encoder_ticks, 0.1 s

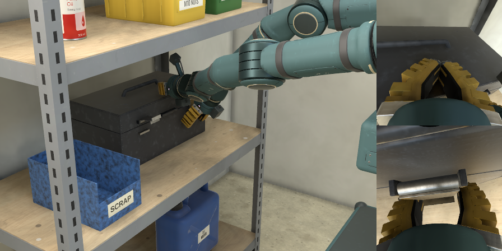R joints -7 93 -37 47 49 11 150, 797 -180 600, 58 -3 -81, -5 -100 0, 50. L joints 4 104 47 37 -20 -18 125, 844 -99 721, 89 -37 -26, -39 -92 0, 0. Torso joints 17. Camera -53 1076 1187, 53 -76 -37, -82 -57 0
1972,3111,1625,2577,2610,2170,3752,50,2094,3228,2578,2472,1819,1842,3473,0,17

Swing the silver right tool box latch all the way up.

1972,3112,1623,2576,2610,2171,3753,48,2093,3230,2576,2470,1823,1844,3472,0,17
